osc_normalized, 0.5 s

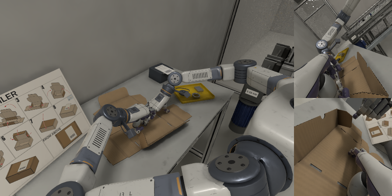R 556 -85 -3, 2 1 -100, 0 100 1, 96, tips 15 -37 106, 22 130 106, 4 131 107, -12 131 104, -31 125 83. L 485 49 90, 0 -48 -88, 1 88 -48, 29, tips 16 -17 107, 16 -77 108, 6 -44 74, -10 -40 66, -22 -39 59. Base. Camera 32 507 675, 59 -57 -57, -66 -75 7

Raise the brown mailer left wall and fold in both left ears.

[0.000, 0.000, 0.000, 0.000, 0.000, 0.000, -1.00, 0.000, 0.000, 0.000, 0.000, 0.000, 0.000, 0.000, 0.006, 0.006, 0.000, 0.000, 0.000, 0.000, 0.000, 0.000, 0.516, 0.461, -0.177, 0.400, -0.001, 0.010, 0.41, 0.000, 0.000, 0.000, 0.000, 0.000, 0.000, 0.000, 0.000, 0.000, 0.000, 0.000, 0.000, 0.000, 0.000, 0.000, 0.000, 0.000, 0.000]
